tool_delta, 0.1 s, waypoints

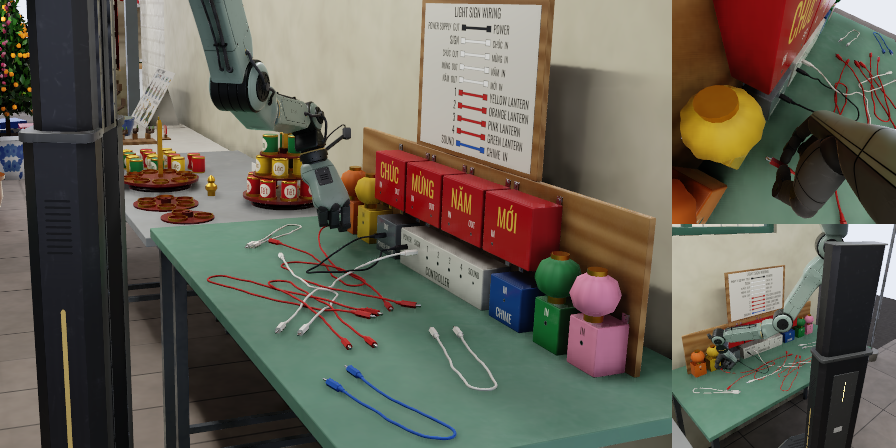R 11 506 2080, 7 90 42, 35 37 -86, 0, tips 22 43 129, 26 65 131, 8 54 74, -13 52 66. Base. Camera 546, 0 23 97, 100 -2 0

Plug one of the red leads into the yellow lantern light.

R504500501501500499501t502510495i501490494m500500501r500500500 B500500500
